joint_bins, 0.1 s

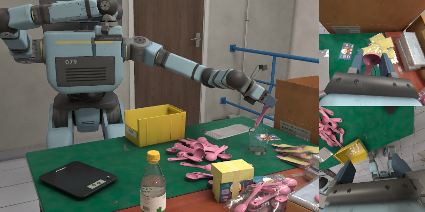R joints 111 4 -89 74 -70 98 -108, 585 77 396, 0 0 -100, 0 -100 0, 94. L joints 62 50 -48 70 7 -104 86, 695 688 212, 1 85 -53, 100 -2 0, 42. Torso joints 189. Camera 1870 -35 552, -94 22 -27, 23 97 1

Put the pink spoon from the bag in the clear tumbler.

128 128 128 128 128 128 128 255 124 127 128 127 128 130 132 109 128
